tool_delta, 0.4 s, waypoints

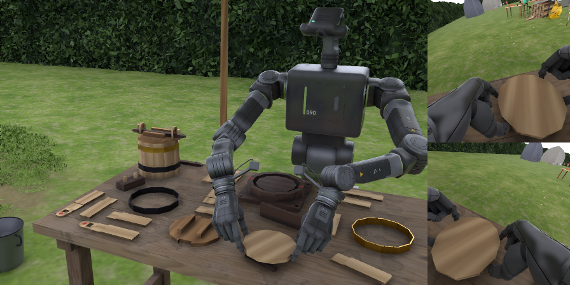R 83 595 970, 40 91 -11, -26 0 -96, 37, tips 13 11 124, 15 83 125, 6 44 74, -10 40 66, -22 40 60. L 217 595 932, -40 91 11, 26 0 97, 37, tips 12 -11 124, 14 -83 125, 6 -44 74, -10 -40 66, -22 -39 60. Base. Camera 638, 0 31 95, 100 0 0

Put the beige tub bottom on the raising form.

R509500488500501500497t505501500i501497500m500500501r500500500l500500500 L510501488500501500498t507498500i501502500m500500501r500500500l500500500 B500500500
